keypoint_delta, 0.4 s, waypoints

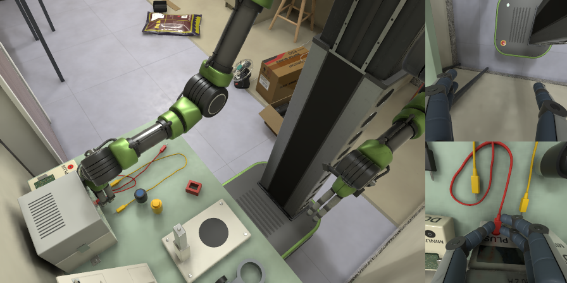R -310 829 382, -6 99 -10, 77 -2 -63, 6, tips 0 -10 144, 12 15 146, -12 12 147. L 391 806 363, -16 98 -11, 79 20 58, 126, tips 0 75 145, 12 -74 147, -12 -74 147. Base. Camera 873, 4 81 59, 100 -4 0

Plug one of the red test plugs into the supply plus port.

R501501501493500508510499494t500493500i500506500m500507500 B500500500
